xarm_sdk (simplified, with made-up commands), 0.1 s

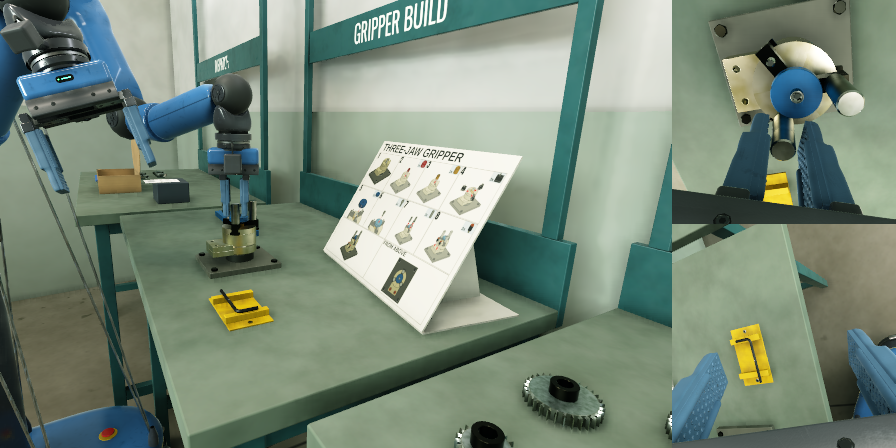R 392 -367 239, 38 -18 -91, -88 -36 -30, 94. L 499 -69 127, 0 0 -100, 100 9 0, 25. Base. Camera 640 -897 305, 8 97 -24, 100 -7 3
right.set_servo_cartesian([391.9, -367.4, 239.1, -161.9, -17.3, -73.2])
right.set_gripper_position(850)
left.set_servo_cartesian([499.2, -69.5, 126.5, 179.9, -0.2, 95.4])
left.set_gripper_position(224)
base.move(0.0, 0.0, 0.0)

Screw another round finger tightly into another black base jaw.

right.set_servo_cartesian([391.9, -367.3, 239.3, -161.9, -17.3, -73.2])
left.set_servo_cartesian([499.3, -68.6, 127.2, 179.9, -0.2, 122.9])
base.move(-0.1, 0.1, 0.0)
